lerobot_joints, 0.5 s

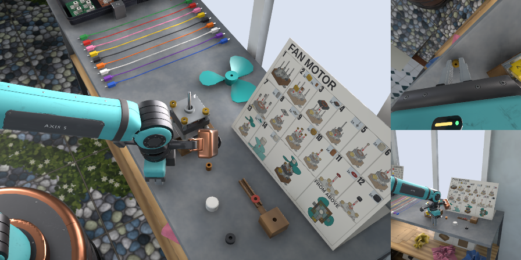R joints 1 -5 122 0 63 13, 567 -6 22, 0 0 -100, 24 97 0, 16. Camera 542 -517 926, 13 57 -81, 97 -23 0
{"j1.pos": 0.7, "j2.pos": -4.9, "j3.pos": 122.0, "j4.pos": -0.1, "j5.pos": 62.6, "j6.pos": 13.2, "grip.pos": 14}

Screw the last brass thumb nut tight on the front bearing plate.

{"j1.pos": -1.0, "j2.pos": -6.9, "j3.pos": 111.6, "j4.pos": -0.1, "j5.pos": 75.1, "j6.pos": -3.0, "grip.pos": 0}
